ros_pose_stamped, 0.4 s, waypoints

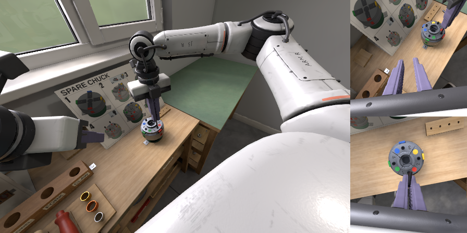R 460 -169 159, -2 0 -100, -4 -100 0, 5. L 407 35 242, 47 -27 -84, -50 -87 0, 23. Base. Camera 137 -45 504, 58 -40 -71, -56 -83 0
right_pose: {position: {x: 0.4602, y: -0.1686, z: 0.1588}, orientation: {x: -1.000, y: 0.018, z: 0.011, w: 0.002}}
right_gripper: {position: 0.0046}
left_pose: {position: {x: 0.4070, y: 0.0351, z: 0.2420}, orientation: {x: 0.926, y: -0.248, z: 0.276, w: 0.073}}
left_gripper: {position: 0.0225}
base: {forward: 0.0000, left: 0.0000, turn_left: 0.000}

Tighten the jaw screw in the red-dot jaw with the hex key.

right_pose: {position: {x: 0.4608, y: -0.1696, z: 0.1586}, orientation: {x: -0.896, y: -0.444, z: 0.010, w: -0.004}}
right_gripper: {position: 0.0000}
left_pose: {position: {x: 0.4069, y: 0.0348, z: 0.2420}, orientation: {x: 0.926, y: -0.248, z: 0.276, w: 0.073}}
base: {forward: -0.0001, left: 0.0000, turn_left: 0.000}
